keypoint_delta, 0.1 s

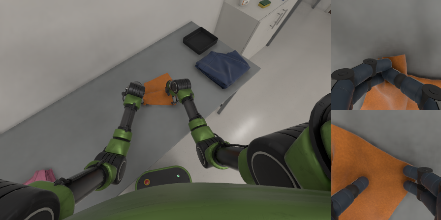R 39 859 511, -3 100 2, 51 3 -86, 47, tips 0 -33 145, 12 32 147, -12 32 146. L -157 830 481, -1 100 7, -22 -7 97, 0, tips 0 3 140, 12 -1 142, -12 -7 145. Base. Camera 883, 0 90 44, 100 0 0

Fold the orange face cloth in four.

R500503500498500504502500496t500500500 L500500500t500485491i500511494m500517492 B500500500
